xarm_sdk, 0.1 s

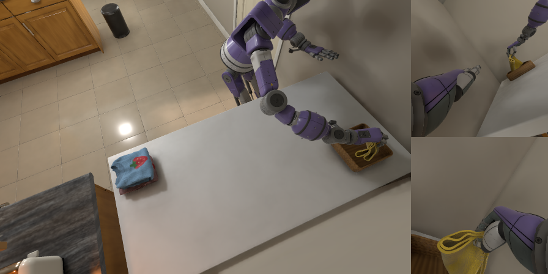R 696 -267 964, 60 34 -72, 63 36 69, 5, tips 17 39 123, 22 59 126, 4 59 126, -12 52 122. L 346 182 876, 69 -26 -67, -63 24 -74, 29, tips 55 -104 74, 27 -144 97, 4 -153 102, -17 -145 97. Base. Camera 339 -979 1833, -32 35 -88, 84 53 -9
right.set_servo_cartesian([695.8, -267.3, 964.0, 136.2, 0.3, 119.5])
right.set_gripper_position(42)
right.move_thumb(16.8, 39.3, 123.5)
right.move_index(22.4, 59.1, 126.2)
right.move_middle(4.1, 59.1, 126.4)
right.move_ring(-12.2, 51.6, 122.0)
left.set_servo_cartesian([345.7, 181.8, 876.4, -132.2, 0.2, -110.7])
left.set_gripper_position(261)
left.move_thumb(55.2, -104.0, 74.3)
left.move_index(26.7, -143.7, 96.9)
left.move_middle(3.8, -153.2, 102.1)
left.move_ring(-17.3, -145.0, 97.0)
base.move(0.0, 0.0, 0.0)

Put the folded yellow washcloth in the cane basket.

right.set_servo_cartesian([698.0, -269.7, 951.3, 136.2, 0.3, 119.7])
right.set_gripper_position(0)
right.move_thumb(18.6, 64.9, 111.5)
right.move_index(20.1, 40.5, 118.4)
right.move_middle(4.4, 48.6, 121.5)
right.move_ring(-12.1, 51.4, 121.9)
left.set_gripper_position(259)
left.move_thumb(55.1, -104.0, 74.2)
left.move_index(27.0, -143.2, 97.3)
left.move_middle(4.4, -152.2, 102.9)
left.move_ring(-17.8, -144.3, 97.8)
base.move(-0.1, 0.1, 0.0)
